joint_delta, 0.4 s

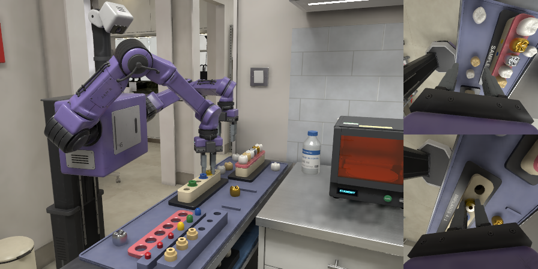R joints 141 -9 46 97 -11 -61 138, 415 54 69, -1 0 -100, 88 47 0, 21. L joints 131 70 61 119 -37 -113 -18, 428 290 138, 0 0 -100, 98 -18 0, 55. Torso joints 748. Base. Camera 716 -1052 445, -28 94 -21, 96 28 -1

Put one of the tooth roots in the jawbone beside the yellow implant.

R528471474500556520627479 L499500500500499501499500
